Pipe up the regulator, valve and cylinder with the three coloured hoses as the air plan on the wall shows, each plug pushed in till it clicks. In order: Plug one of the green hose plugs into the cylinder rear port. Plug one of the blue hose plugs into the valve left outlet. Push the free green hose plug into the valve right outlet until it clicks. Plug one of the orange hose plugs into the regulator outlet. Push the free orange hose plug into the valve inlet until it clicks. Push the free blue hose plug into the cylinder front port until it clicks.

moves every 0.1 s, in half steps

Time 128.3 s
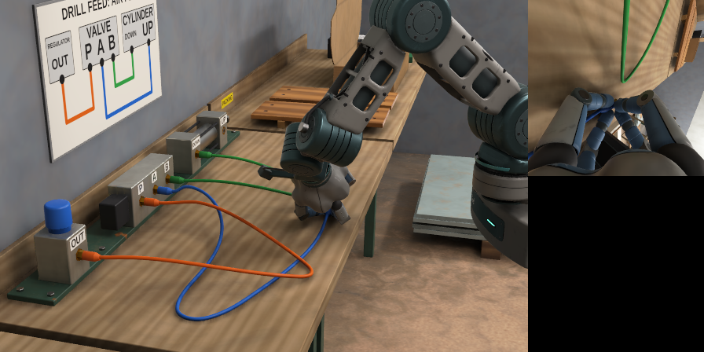C520 R529636587523566572582447522009t500481656i509500651m500510652r482500656e553540536

hold
hold
Rt500516491i485500490m500484489r525500484
Rt500519489i480500486m500480485r530500480
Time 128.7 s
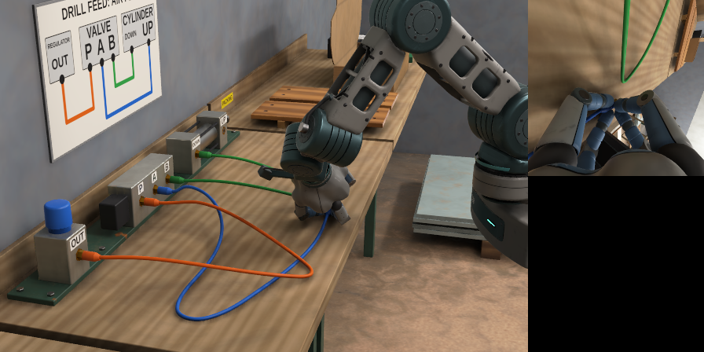C520 R529636587523566572582447522009t500482656i509500651m500510652r482500656e553541535

R500504500t500522487i476500483m500476482r534500476
Rt500517490i483500488m500482487r527500482
Rt500515492i486500491m500485490r524500485
R498504500t500518490i481500487m500480486r529500481
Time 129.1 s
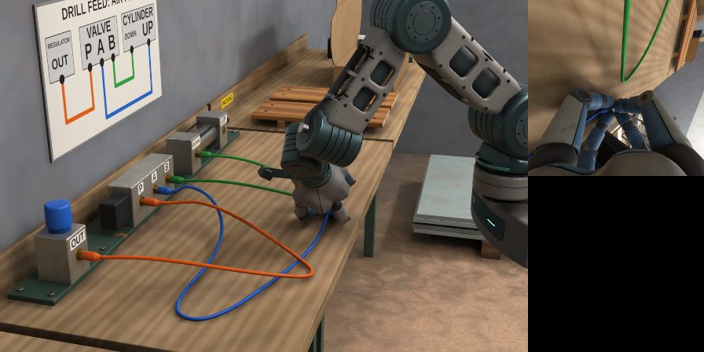C520 R529637587523566572582447522009t500482655i508500651m500509652r483500656e552541535

Rt500521487i477500483m500476482r533500476
R500506500t500524484i473500478m500472477r537500471
Rt500527482i470500474m500469474r540500467
Rt500528481i469500472m500468471r542500465
